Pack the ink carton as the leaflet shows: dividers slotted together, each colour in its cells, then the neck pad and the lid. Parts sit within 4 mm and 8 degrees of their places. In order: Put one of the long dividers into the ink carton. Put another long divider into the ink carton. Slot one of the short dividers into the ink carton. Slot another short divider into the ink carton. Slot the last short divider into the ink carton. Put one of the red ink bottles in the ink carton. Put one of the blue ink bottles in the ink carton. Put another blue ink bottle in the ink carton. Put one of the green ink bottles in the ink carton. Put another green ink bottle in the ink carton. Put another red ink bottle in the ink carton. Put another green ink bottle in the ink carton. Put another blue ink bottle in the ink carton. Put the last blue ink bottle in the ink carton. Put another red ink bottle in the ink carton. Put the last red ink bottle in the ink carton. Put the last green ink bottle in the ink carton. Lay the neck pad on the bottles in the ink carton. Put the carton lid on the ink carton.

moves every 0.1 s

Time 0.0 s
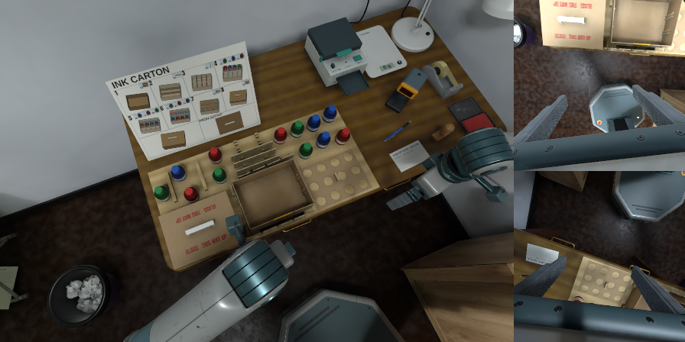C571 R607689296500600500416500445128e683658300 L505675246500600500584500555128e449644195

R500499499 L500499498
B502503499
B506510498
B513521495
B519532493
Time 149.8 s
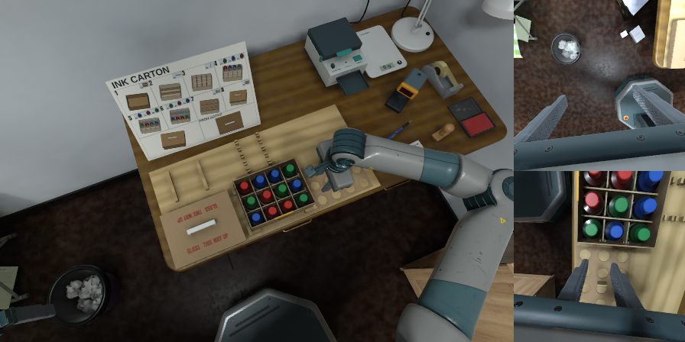C571 R558721313500600500469500595043e637657284 L382675221500600500589500546128e359637144

R506500503500492500500
R503499501500496500504
hold
R500499499500500500497
R500499499
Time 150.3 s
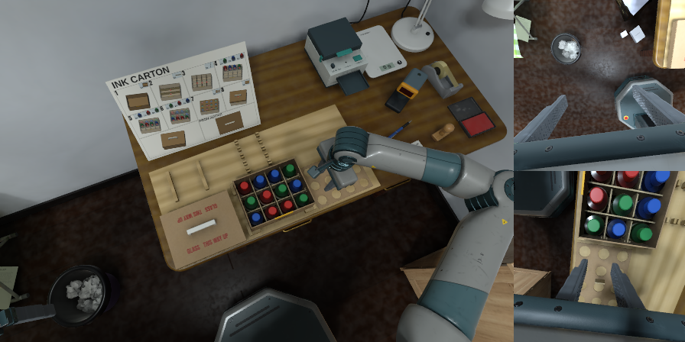C571 R559721314500600500464500593044e638657283 L382675221500600500589500546128e359637144

hold
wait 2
R511504505
R522509512
R536517520500499500500
R543523524
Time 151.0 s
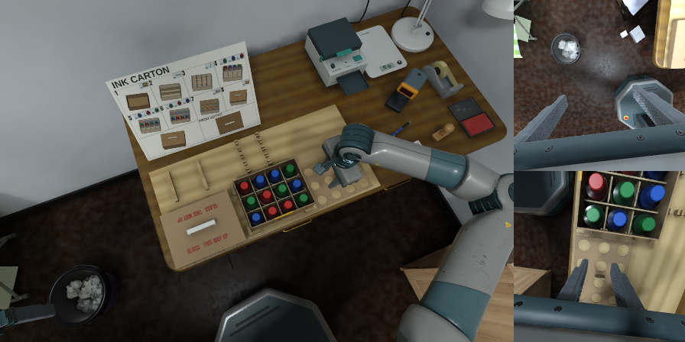C571 R564724317500600500464500593044e641658280 L381675221500600500589500546128e359637144

R539532522
R528538516
R515537508
R506531503
R502522500
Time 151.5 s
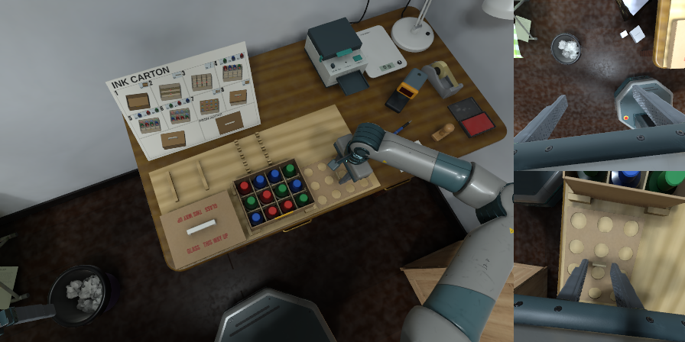C571 R576738324500600499463501593044e646661276 L382675221500600500589500546128e359637144

R500516499
hold
R500504499
hold
R500499499500500500460
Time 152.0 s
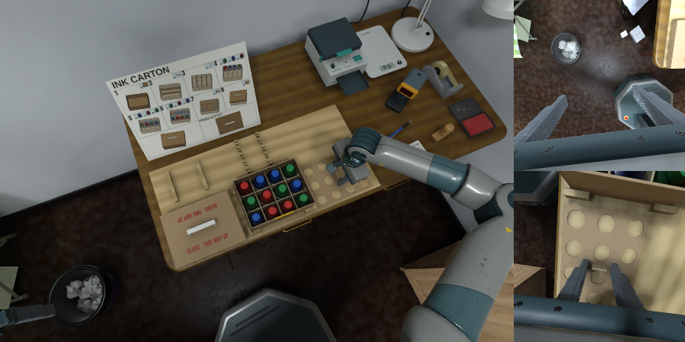C571 R576743324500600500463500593044e645662276 L382675221500600500589500546128e359637144

R500499499500500500460
R500499499500500500463
R500499499
R500496499
R500484499
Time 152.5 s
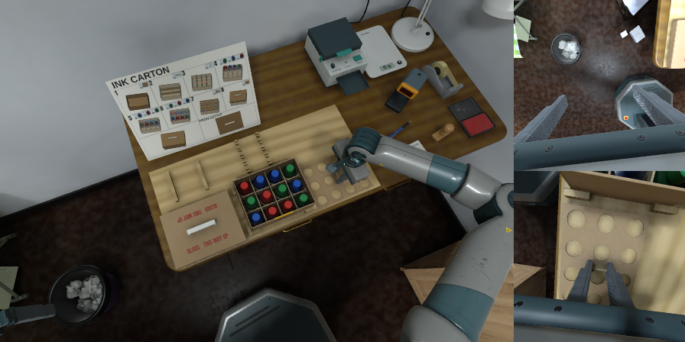C571 R576742323500600499463501593027e645662276 L382675221500600500589500546128e359637144

R500470500
R500455500e502485500
R499447499
R495445497
R486450494
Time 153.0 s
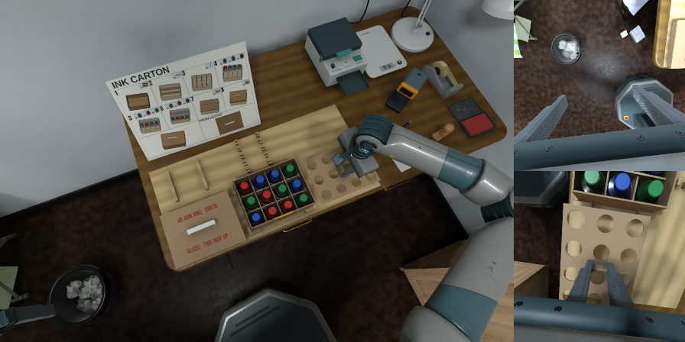C571 R575723323500600500463500593027e646657276 L382675221500600500589500546128e359637144

R468467489
R449484484
R436496480
R432500478500500500500
R431501477e450502534
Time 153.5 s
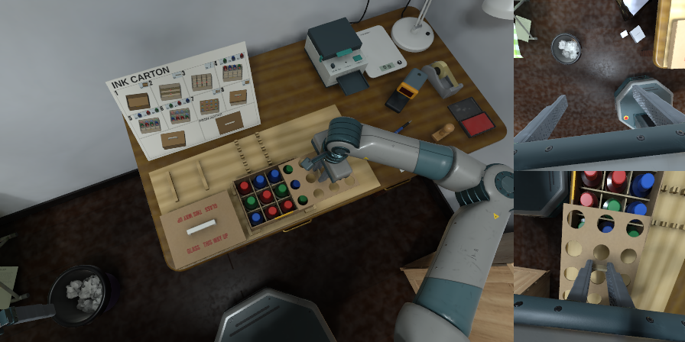C571 R552718317501600500463500593027e634657287 L381675221500600500589500546128e359637144

R432501477
R432502478500501501500
R434504478
R444506482
R457506486
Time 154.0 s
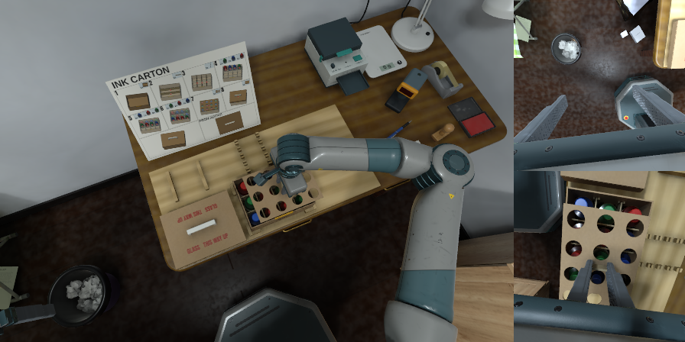C571 R525720308501600500464500593027e611658299 L381675221500600500589500546128e359637144

R475504491
hold
hold
hold
hold
R500501500502500503500
